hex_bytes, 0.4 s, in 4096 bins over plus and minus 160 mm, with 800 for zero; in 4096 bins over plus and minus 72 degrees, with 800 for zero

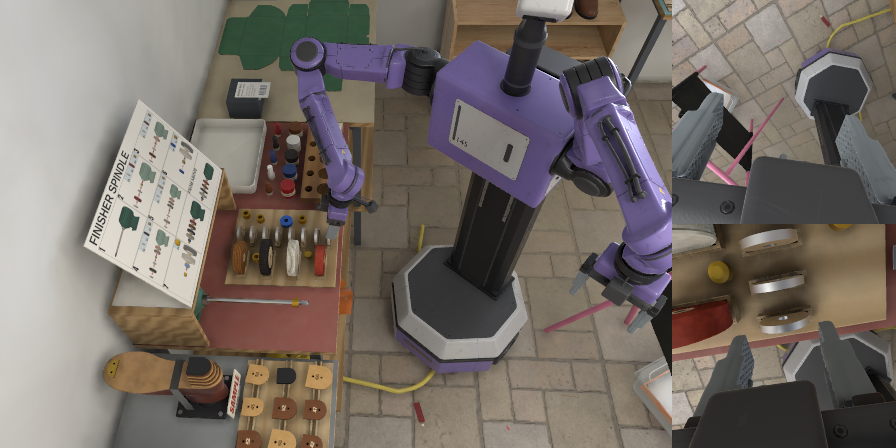R -58 1268 884, -21 98 1, 5 1 100, 55. L 420 854 422, 0 100 0, -73 0 69, 94. Camera 1347, -3 82 57, 100 4 0

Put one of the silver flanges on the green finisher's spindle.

7968039CE7F47FC7FE696800800800800800800000
